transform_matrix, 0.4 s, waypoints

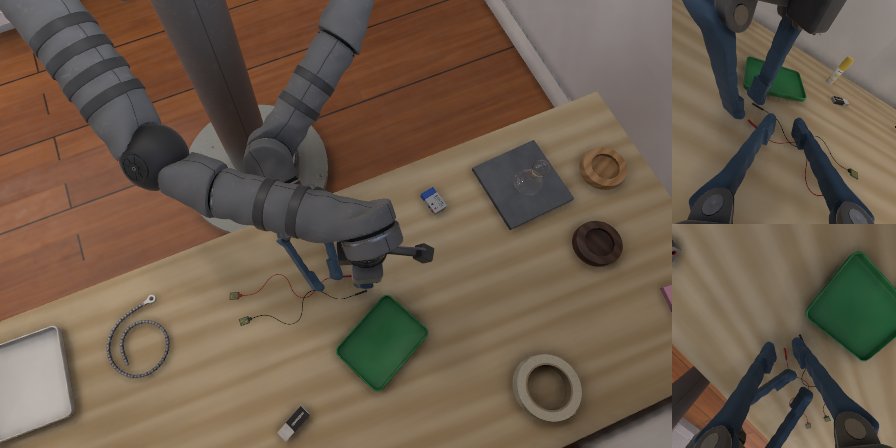R 657 -176 43, 0 0 -100, 73 -69 0, 26. L 615 -232 41, 82 -31 -48, -20 -94 26, 26. Camera 771 -350 914, -23 23 -95, 73 68 -2
right matrix: 0.688 0.725 0.004 0.657 0.725 -0.688 -0.002 -0.176 0.001 0.004 -1.000 0.043; gripper: 0.026
left matrix: 0.536 -0.203 0.819 0.615 0.115 -0.944 -0.310 -0.232 0.836 0.261 -0.483 0.041; gripper: 0.026

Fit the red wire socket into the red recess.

right matrix: 0.690 0.724 0.000 0.654 0.724 -0.690 -0.001 -0.178 -0.001 0.001 -1.000 0.037; gripper: 0.014
left matrix: 0.538 -0.202 0.818 0.617 0.116 -0.944 -0.309 -0.226 0.835 0.261 -0.484 0.036; gripper: 0.016
